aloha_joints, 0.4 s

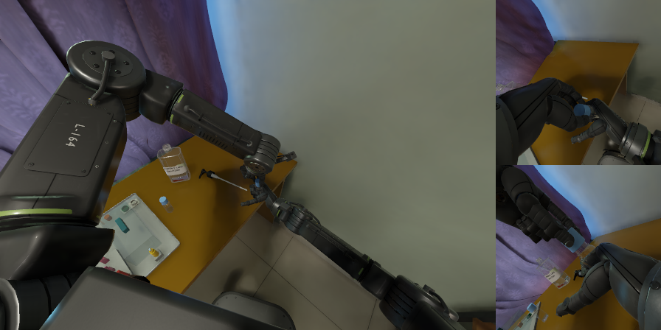R joints 29 22 -67 86 -5 12 126, 457 117 869, -19 98 -7, 98 20 5, 29, tips 13 -12 102, 14 28 53, 5 32 58, -8 27 51, -20 34 47. L joints 109 23 -124 115 72 -71 135, 465 69 928, -13 -20 -97, -77 -59 23, 18, tips 14 -25 104, 20 -55 105, 5 -55 105, -9 -35 47, -18 -35 43. Torso joints 729. Base. Head 14 49. Camera 130 20 1396, 64 16 -75, 25 -97 0
[1.895, 0.397, -2.158, 2.005, 1.260, -1.243, 2.353, 0.22, 0.014, -0.025, 0.104, 0.020, -0.055, 0.105, 0.005, -0.055, 0.105, -0.009, -0.035, 0.047, -0.018, -0.035, 0.043, 0.513, 0.389, -1.170, 1.498, -0.093, 0.203, 2.196, 0.36, 0.013, -0.012, 0.102, 0.014, 0.028, 0.053, 0.005, 0.032, 0.058, -0.008, 0.027, 0.051, -0.020, 0.034, 0.047, 0.729, 0.000, 0.000, 0.000, 0.251, 0.849]

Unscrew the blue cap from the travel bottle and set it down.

[1.967, 0.263, -2.234, 1.891, 1.563, -1.267, 2.771, 0.03, 0.015, -0.041, 0.098, 0.019, -0.047, 0.102, 0.005, -0.048, 0.102, -0.009, -0.036, 0.047, -0.018, -0.035, 0.043, 0.518, 0.390, -1.175, 1.501, -0.093, 0.198, 2.199, 0.41, 0.013, -0.012, 0.102, 0.014, 0.033, 0.047, 0.004, 0.035, 0.050, -0.008, 0.030, 0.046, -0.017, 0.035, 0.046, 0.728, 0.000, 0.000, 0.000, 0.248, 0.848]
